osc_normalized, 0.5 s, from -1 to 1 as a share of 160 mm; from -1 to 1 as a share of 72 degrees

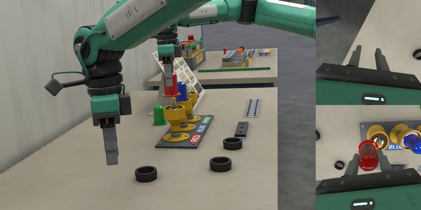R 632 -160 214, 0 1 -100, 14 -99 -1, 45. L 603 406 181, 0 0 -100, 36 -93 0, 34. Base. Camera 297 1076 442, 29 -93 -23, -96 -28 -8

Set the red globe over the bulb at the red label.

[0.010, -0.191, -0.211, 0.000, 0.000, 0.000, 0.25, -0.002, -0.002, 0.002, 0.000, 0.000, 0.000, 0.38, 0.000, 0.000, 0.000]
